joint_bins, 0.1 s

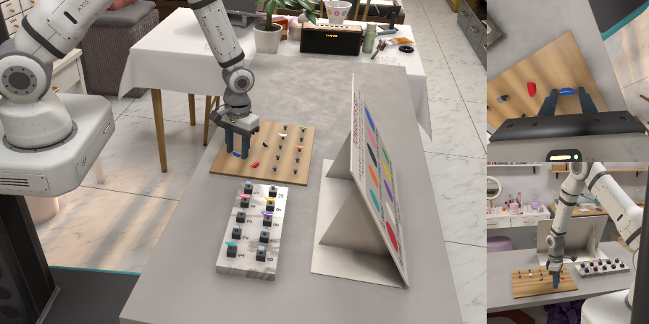R joints -21 44 113 1 22 -39, 509 175 20, 0 0 -100, -86 51 0, 41. Torso joints 543. Base. Camera 606 -848 699, -6 82 -57, 100 9 1

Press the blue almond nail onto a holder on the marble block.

128 128 128 126 128 131 46 128 128 128 128
